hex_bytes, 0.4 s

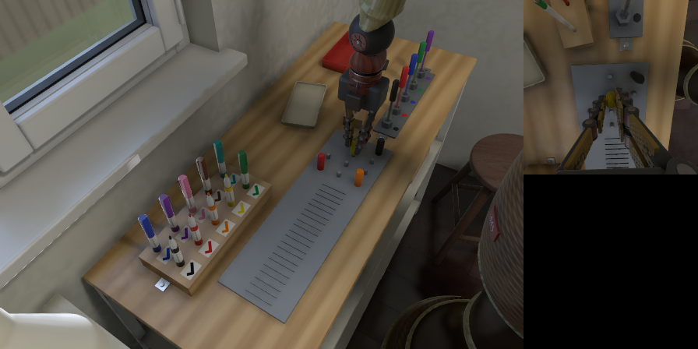R 177 700 697, 0 100 0, 83 0 -56, 16. Camera 755, -4 76 65, 100 6 0

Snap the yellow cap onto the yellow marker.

61B73852D800800800FFF
